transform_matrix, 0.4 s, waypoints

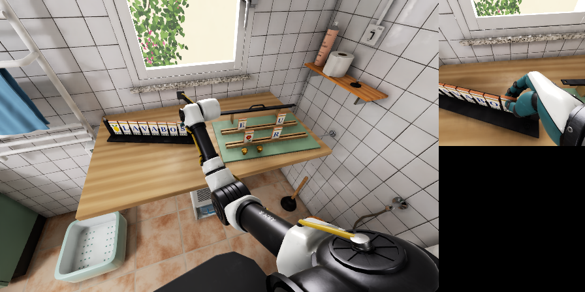R 704 -178 91, 31 53 -79, 86 -51 0, 2, tips 15 36 124, 24 53 125, 6 53 125, -10 43 56, -22 42 51. Base. Camera 90 -40 570, 62 -33 -72, -45 -89 2
matrix: 0.409 0.857 0.313 0.704 0.678 -0.515 0.525 -0.178 0.611 -0.003 -0.792 0.091; gripper: 0.002; thumb: 0.015 0.036 0.124; index: 0.024 0.053 0.125; middle: 0.006 0.053 0.125; ring: -0.010 0.043 0.056; little: -0.022 0.042 0.051
base: 0.000 0.000 0.000

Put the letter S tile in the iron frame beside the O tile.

matrix: 0.408 0.857 0.314 0.704 0.677 -0.514 0.526 -0.179 0.612 -0.002 -0.791 0.084; gripper: 0.000; thumb: 0.015 0.050 0.119; index: 0.022 0.045 0.123; middle: 0.006 0.047 0.122
